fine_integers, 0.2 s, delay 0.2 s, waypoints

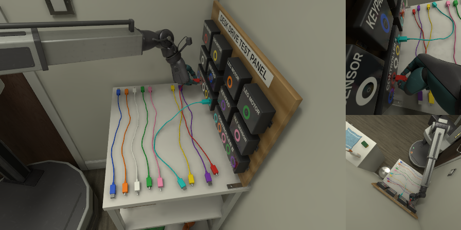R 789 471 91, 58 51 -63, 12 -82 -56, 0, tips 15 37 121, 16 64 122, 7 33 71, -8 29 65, -17 31 57. Base. Camera 778 -288 644, -8 69 -72, 99 13 2
78927,47124,9133,-24006,931,-8199,0,1454,3748,12107,1591,6361,12247,669,3272,7134,-781,2901,6473,-1733,3114,5745,0,0,0

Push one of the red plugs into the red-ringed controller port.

79815,47798,9224,-23978,929,-8223,0,2092,7241,10076,2344,2394,10446,664,3269,7009,-864,2864,6313,-1639,3120,5734,-31,60,0
